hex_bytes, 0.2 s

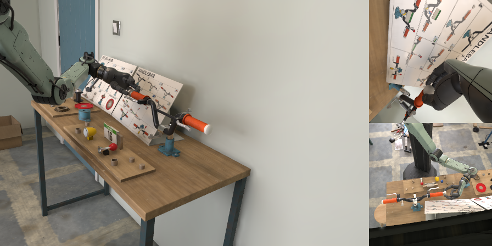R -210 305 1207, 61 20 -76, 75 16 64, 24, tips 22 33 148, 30 76 150, 7 76 149, -13 52 67. Base. Camera 498, 4 33 94, 99 -11 0

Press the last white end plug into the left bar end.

800800800800800800EBC8008008008008008008008008008008008008018007FD
